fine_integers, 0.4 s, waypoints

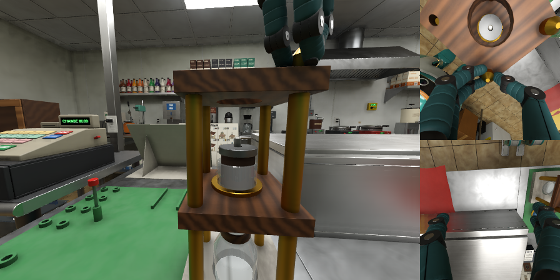R 377 -321 360, 0 0 -100, 0 100 0, 126, tips 0 -75 146, 12 74 147, -12 74 147. L 350 -69 340, 1 0 -100, 71 -71 0, 8, tips 0 13 144, 12 -13 146, -12 -13 146. Base. Head 5 7. Camera 200 8 277, 99 8 -13, 8 -100 0
37734,-32100,35974,3,-31371,-48,12610,0,-7491,14558,1152,7365,14673,-1151,7365,14673,35046,-6914,34040,-29035,-11983,-146,814,0,1256,14397,1151,-1264,14554,-1151,-1270,14579,0,0,0,826,1298

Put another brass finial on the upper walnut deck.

37734,-32122,35938,6,-31427,-5,12610,0,-7487,14560,1151,7360,14675,-1152,7360,14675,35043,-6911,33927,-28987,-12035,-93,1080,0,1467,14410,1152,-1490,14565,-1152,-1496,14583,2,1,-7,857,1291
